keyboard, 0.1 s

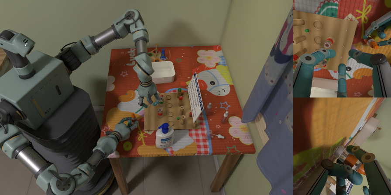R -109 1081 715, 46 40 79, 20 -92 35, 29, tips 0 28 102, 19 8 152, -18 6 151. L -14 950 747, 8 100 -1, -75 6 -65, 32, tips 0 24 147, 20 -12 146, -21 -12 146. Base. Camera 1102, -2 77 64, 100 3 0

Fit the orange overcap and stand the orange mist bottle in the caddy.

R> x15 L> d15 w8 k1 q11 l1
